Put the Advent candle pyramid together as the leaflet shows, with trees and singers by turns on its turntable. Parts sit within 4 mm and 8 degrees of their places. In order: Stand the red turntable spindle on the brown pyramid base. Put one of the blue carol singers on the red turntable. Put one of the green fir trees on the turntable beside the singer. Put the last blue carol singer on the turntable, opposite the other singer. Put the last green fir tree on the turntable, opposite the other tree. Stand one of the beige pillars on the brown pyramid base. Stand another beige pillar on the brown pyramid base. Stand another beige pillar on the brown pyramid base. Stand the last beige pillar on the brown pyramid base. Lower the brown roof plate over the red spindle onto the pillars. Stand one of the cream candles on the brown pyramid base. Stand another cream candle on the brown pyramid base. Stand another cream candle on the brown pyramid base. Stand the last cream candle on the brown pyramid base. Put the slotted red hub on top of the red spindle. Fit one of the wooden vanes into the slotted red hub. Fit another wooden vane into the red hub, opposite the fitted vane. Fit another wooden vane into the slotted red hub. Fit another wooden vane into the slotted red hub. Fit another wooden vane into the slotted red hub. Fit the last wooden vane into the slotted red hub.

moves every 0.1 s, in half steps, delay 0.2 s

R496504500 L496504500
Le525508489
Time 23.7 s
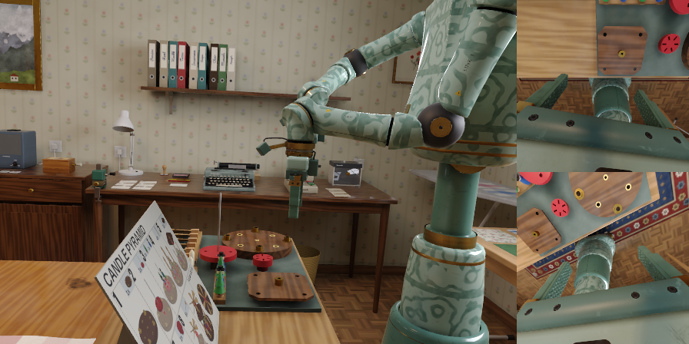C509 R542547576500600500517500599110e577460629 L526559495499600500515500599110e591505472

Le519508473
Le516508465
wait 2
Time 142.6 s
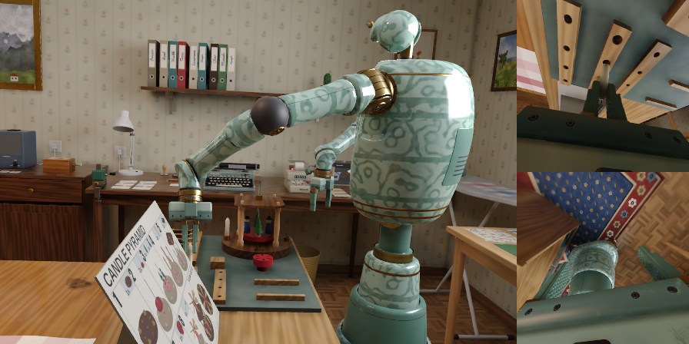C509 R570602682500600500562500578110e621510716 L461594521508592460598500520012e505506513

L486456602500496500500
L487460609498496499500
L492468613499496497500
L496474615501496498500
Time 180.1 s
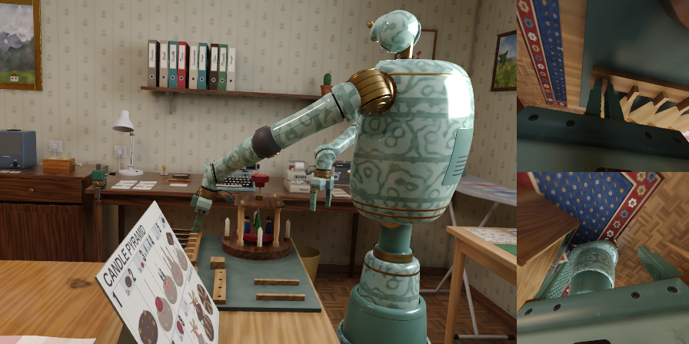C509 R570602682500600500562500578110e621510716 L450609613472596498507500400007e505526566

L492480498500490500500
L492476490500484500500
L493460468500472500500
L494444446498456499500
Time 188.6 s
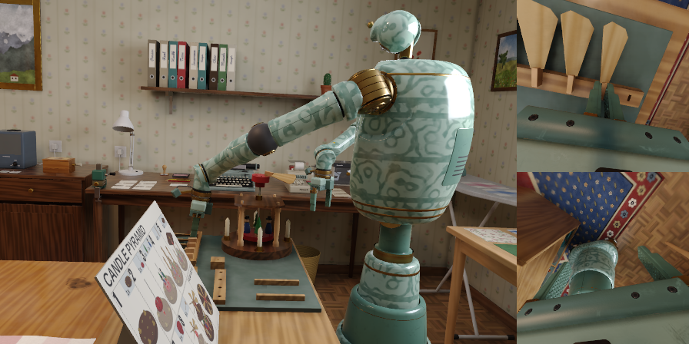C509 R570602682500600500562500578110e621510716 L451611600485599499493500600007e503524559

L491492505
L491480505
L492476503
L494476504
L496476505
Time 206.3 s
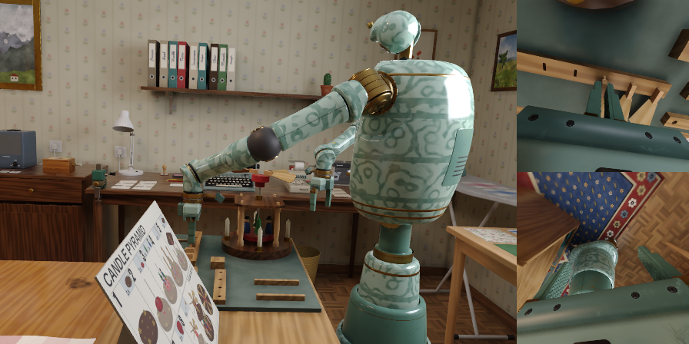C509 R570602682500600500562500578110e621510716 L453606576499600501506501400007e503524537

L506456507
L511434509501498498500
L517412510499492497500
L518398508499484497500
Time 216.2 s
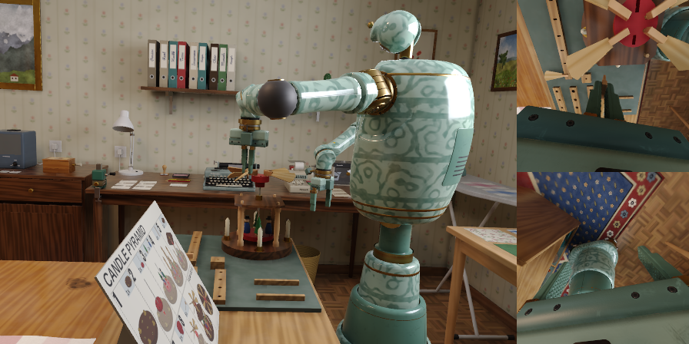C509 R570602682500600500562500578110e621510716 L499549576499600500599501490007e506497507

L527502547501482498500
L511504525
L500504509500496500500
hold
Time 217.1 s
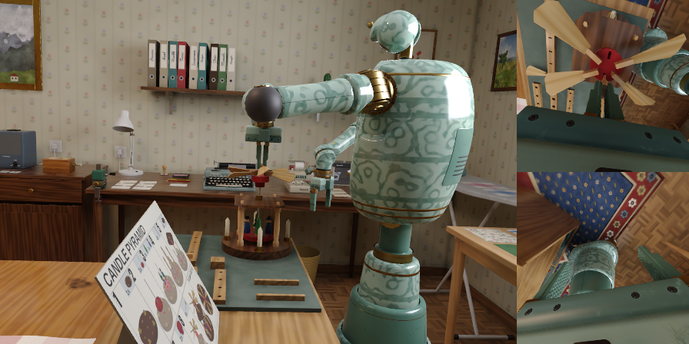C509 R570602682500600500562500578110e621510716 L506548587500600500600500507007e501500518

L498514504
L497514501
L497514501
L497514503
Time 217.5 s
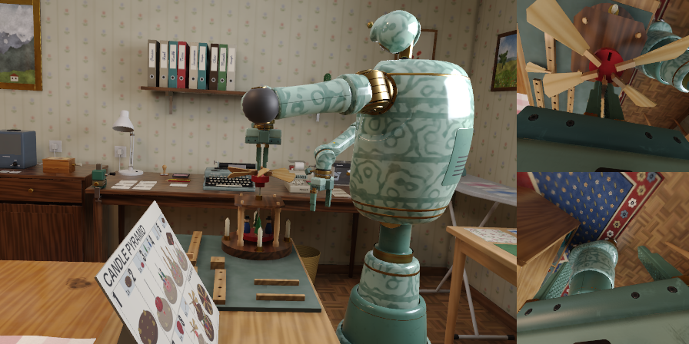C509 R570602683500600500562500578110e621510716 L506550587500600494600500507007e500501521

L497514503
L497514503
L497514503
L497510503
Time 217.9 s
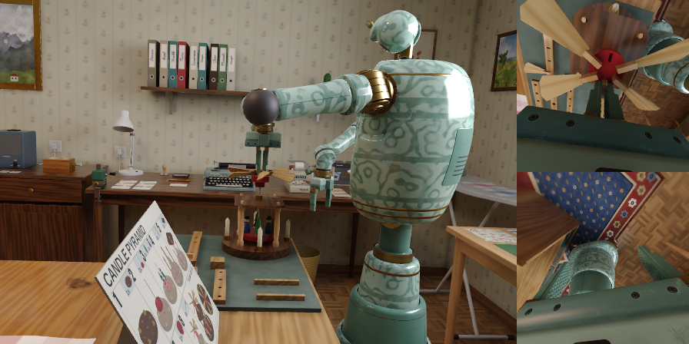C509 R570602682500600500562500578110e621510716 L506553587500600494600500507007e500502521

hold
L497506501
L497506501498500499500
hold
hold
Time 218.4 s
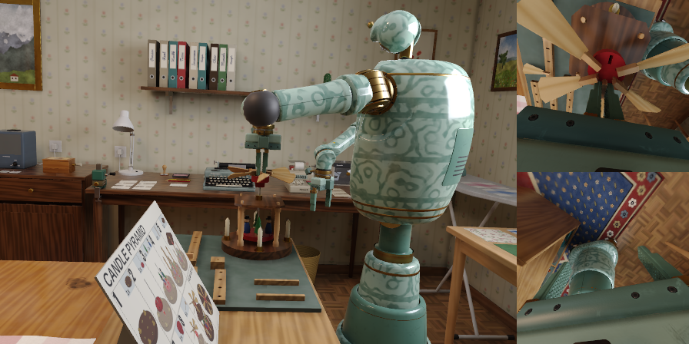C509 R570602682500600500562500578110e621510716 L506554587500600494600500507007e500502520

L497504503500500500500
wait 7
L497504501500500500510
L497504503500500500507
L497504503
hold
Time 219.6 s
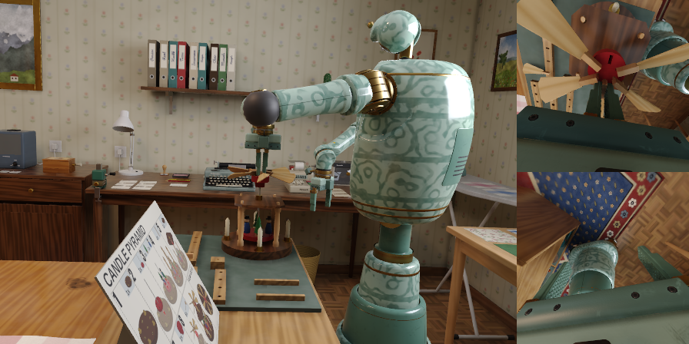C509 R570602682500600500562500578110e621510716 L506554587500600494600500507016e500502521

L497500501
L497490501
L496478500
L489472491500494500500
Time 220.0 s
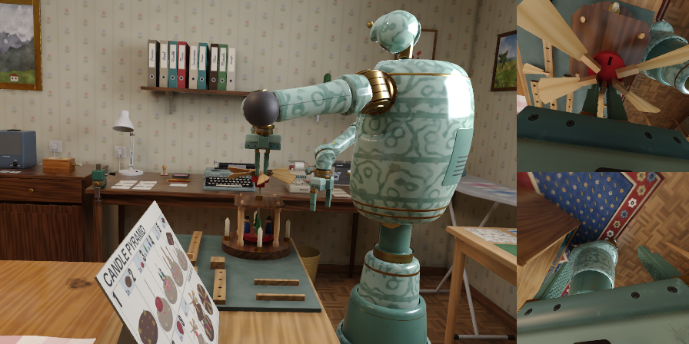C509 R570602682500600500562500578110e621510716 L506554587500600494600500507014e500502521

L476472476500484500500
L458478452500472500500
L441490433501458498500
L429514425503448499500
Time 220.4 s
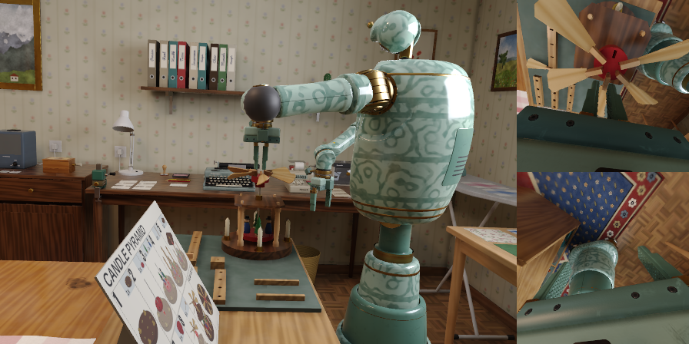C509 R570602683500600500562500578110e621510716 L504548584500600494599500512014e501498518

L424536425502440501500
L422556431501434503500
L425572443501432503504
L429584454503430503500
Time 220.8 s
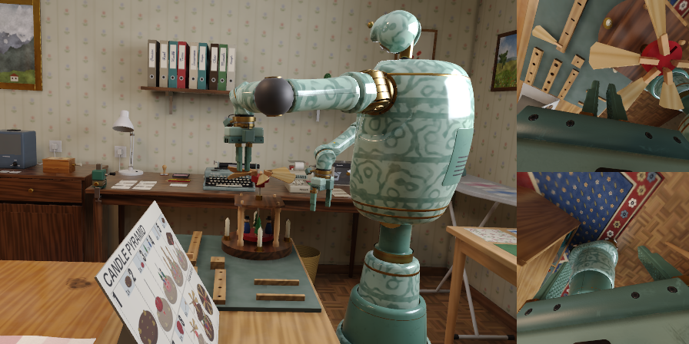C509 R570602682500600500562500578110e621510716 L488551567503600496585499553014e509494503

L431594459503428503508
L432600466502430505500
L434602476500434504510
L438606482500438504500
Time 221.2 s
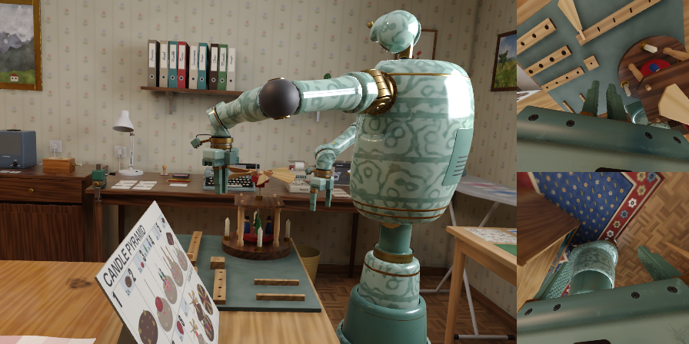C509 R570602682500600500562500578110e621510716 L473569557503600500547499588014e509498503

L442608487500444504500
L447604491500454504500
L452596495500468504500
L463574498500484504500
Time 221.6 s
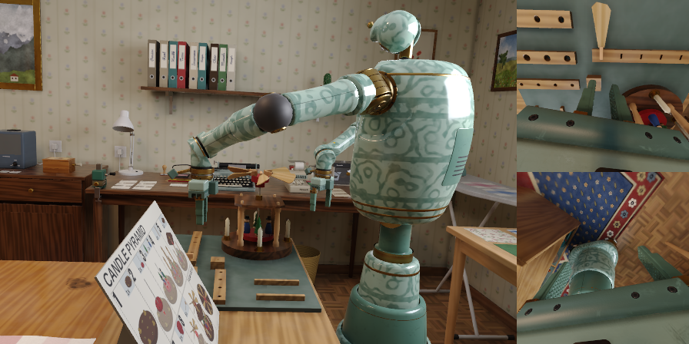C509 R570602682500600500562500578110e621510716 L461591553502600501505499600024e506508512

L477552503
L488528503
hold
hold
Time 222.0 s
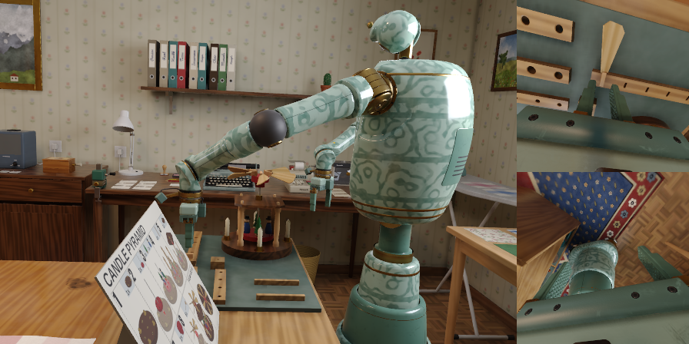C509 R570602682500600500562500578110e621510716 L455603552500600501494499600024e505514518

hold
L495522502498500499497
L496538500498498499493
L495540502
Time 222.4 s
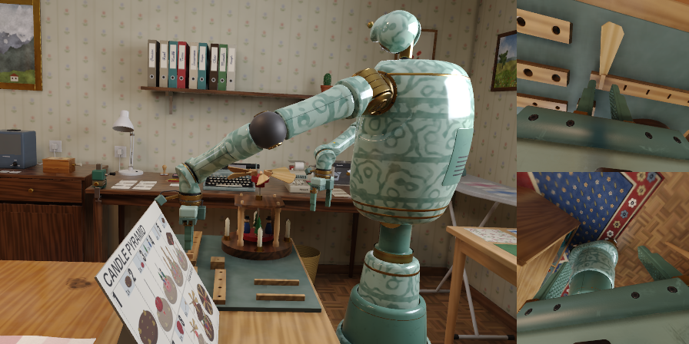C509 R570602682500600500562500578110e621510716 L455604552499600501494499600023e505516520

L495534502
L495522502
L496510500500500500483
hold
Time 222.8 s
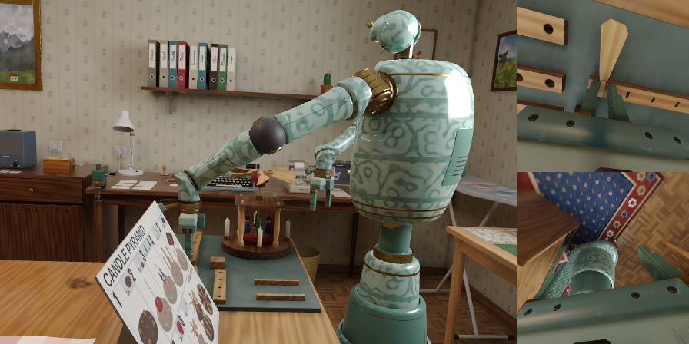C509 R570602682500600500562500578110e621510716 L455611552500600500493500600017e505520523

hold
hold
L494502504
L494490504
L496478505e501464461
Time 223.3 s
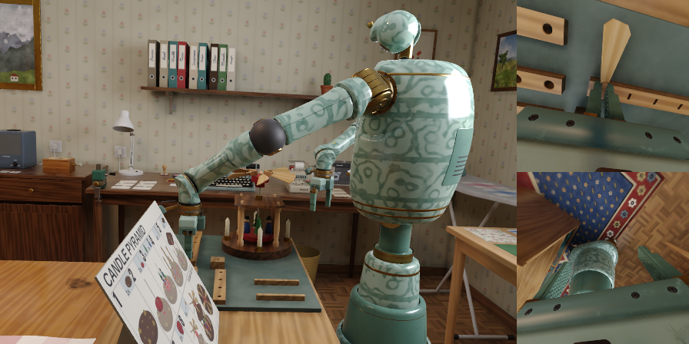C509 R570602682500600500562500578110e621510716 L455612552500600500493500600007e505520523

L496474505
L497476505
L497478505
L501474507500502500500
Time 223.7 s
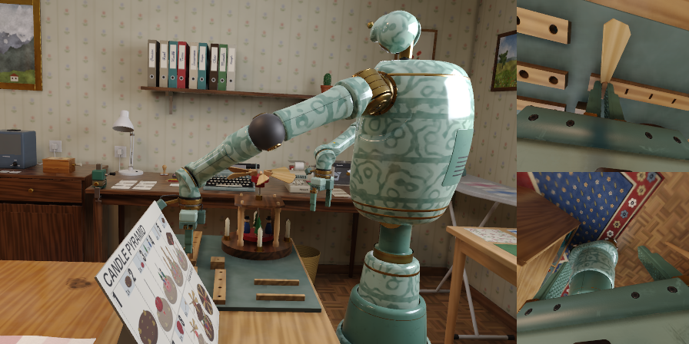C509 R570602682500600500562500578110e621510716 L455606552500600500493500600007e504515520

L507458519500512500500
L511438529500522500500
L516418542499532497500
L520406553499542497500
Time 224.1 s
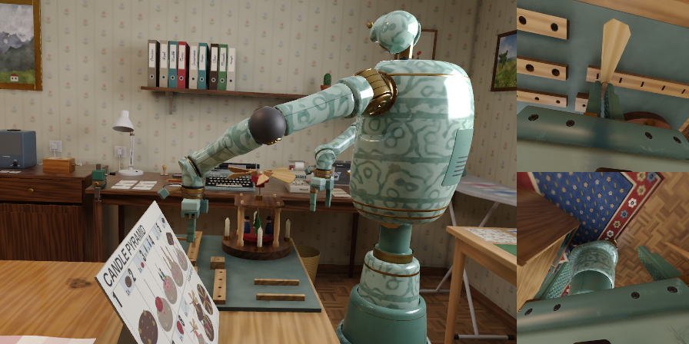C509 R570602682500600500562500578110e621510716 L457596556499600501502499600007e505510516

L519404559499548497500
L515404562501550498500
L513404568501554498500
L516406571498558499500
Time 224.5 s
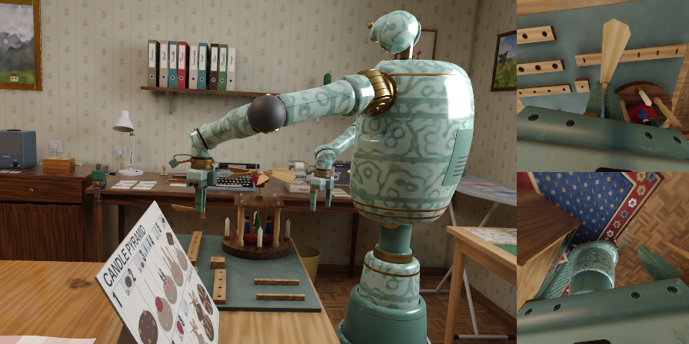C509 R570602682500600500562500578110e621510716 L462575568499600501534499594007e503504515

L524408573498558499500
L533412572498558499500
L550420569499558497500
L565432565499558497500
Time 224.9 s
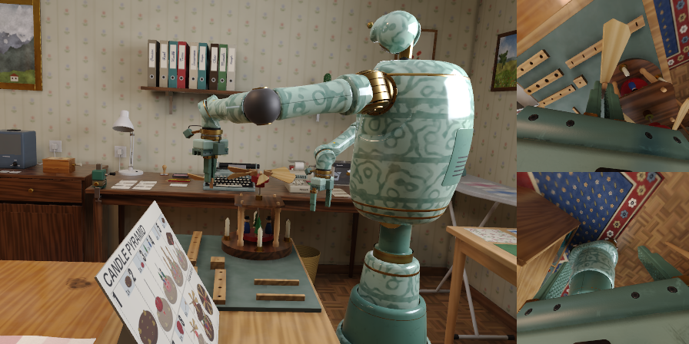C509 R570602682500600500562500578110e621510716 L468554582499600500570500572007e500499520

L581444559501558498500
L593458552501554498500
L597476543499548497500
L595494537499542497500
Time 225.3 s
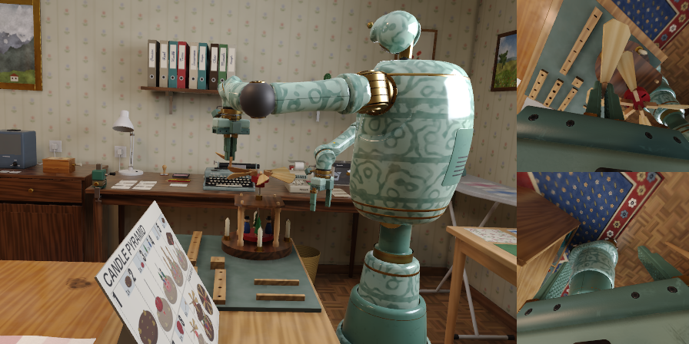C509 R570602682500600500562500578110e621510716 L485541594499600501593500537007e497496526

L575514528499532497500
L557530520499524497500
L534540511501518498500
L515540507500514500500
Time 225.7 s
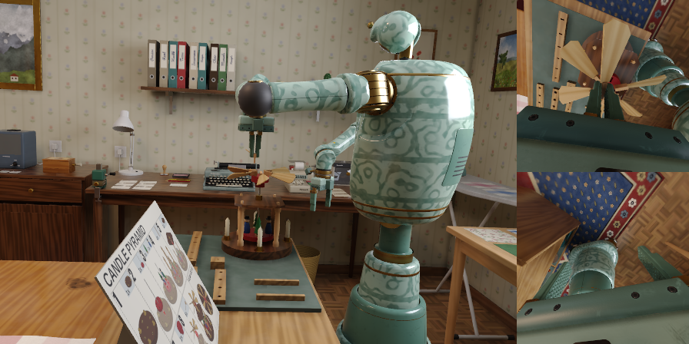C509 R570602682500600500562500578110e621510716 L503543599500600500599500513007e496497530

L503526503500508500500
hold
hold
L497504503
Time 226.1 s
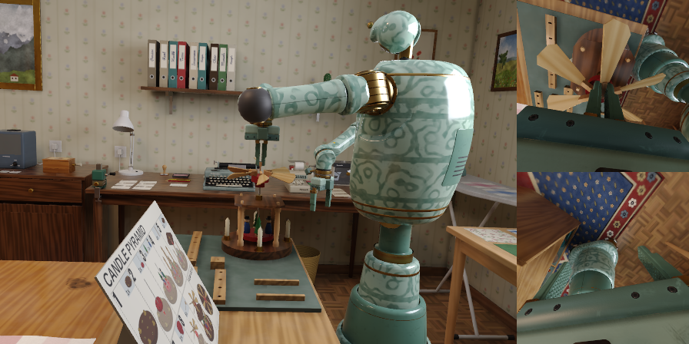C509 R570602682500600500562500578110e621510716 L505548600500600500600500507007e496500530

hold
L497506503504500500500
L497508503511500501500
L497510501512500499500
L497510501507500499500
L497510503
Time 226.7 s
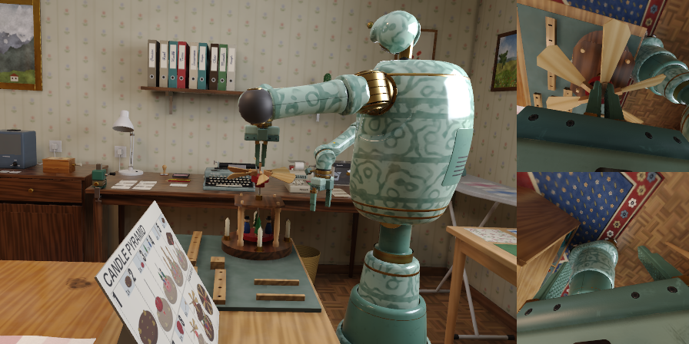C509 R570602682500600500562500578110e621510716 L505548600500600505600500507007e498502527

L496512505
L496514505
L497514503497500501500
L497514503
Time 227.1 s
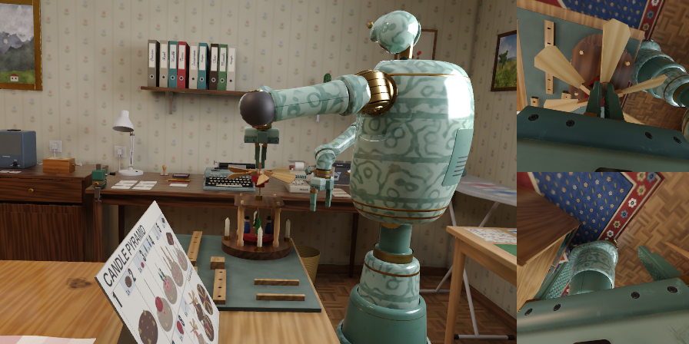C509 R570602683500600500562500578110e621510716 L505550600500600507600499507007e498503527

L497512505496500500500
L497514505494500499500
L496514505
L496512505496500500500
